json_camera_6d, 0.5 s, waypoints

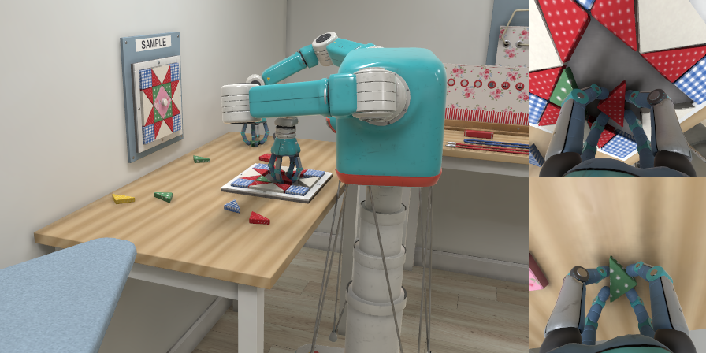R -35 -130 2101, 0 95 30, -19 -30 94, 33, tips 0 -22 124, 25 0 123, 0 25 123, -24 0 124. L 61 6 1652, 0 96 30, 49 -26 83, 34, tips 0 21 122, 26 0 123, 0 -26 123, -20 0 122. Base. Camera 535, 1 -95 -31
{"right": {"position": [-0.035, -0.130, 2.101], "rotation": [-0.982, 0.055, -0.179, -0.187, -0.298, 0.936], "gripper": 0.033, "thumb": [0.000, -0.022, 0.124], "index": [0.025, 0.000, 0.123], "middle": [0.000, 0.025, 0.123], "ring": [-0.024, 0.000, 0.124]}, "left": {"position": [0.061, 0.006, 1.652], "rotation": [-0.871, -0.142, 0.470, 0.491, -0.260, 0.831], "gripper": 0.034, "thumb": [0.000, 0.021, 0.122], "index": [0.026, 0.000, 0.123], "middle": [0.000, -0.026, 0.123], "ring": [-0.020, 0.000, 0.122]}, "base": [0.000, 0.000, 0.000]}

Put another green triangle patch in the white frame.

{"right": {"position": [-0.036, -0.130, 2.101], "rotation": [-0.982, 0.055, -0.178, -0.187, -0.298, 0.936], "gripper": 0.014, "thumb": [0.000, 0.000, 0.111], "index": [-0.008, 0.000, 0.104], "middle": [0.000, -0.008, 0.104], "ring": [0.008, 0.000, 0.105]}, "left": {"position": [0.061, -0.005, 1.651], "rotation": [-0.832, 0.123, 0.541, 0.499, -0.260, 0.827], "gripper": 0.047, "thumb": [0.000, 0.030, 0.123], "index": [0.031, 0.000, 0.122], "middle": [0.000, -0.031, 0.123], "ring": [-0.030, 0.000, 0.123]}, "base": [0.000, 0.000, 0.000]}
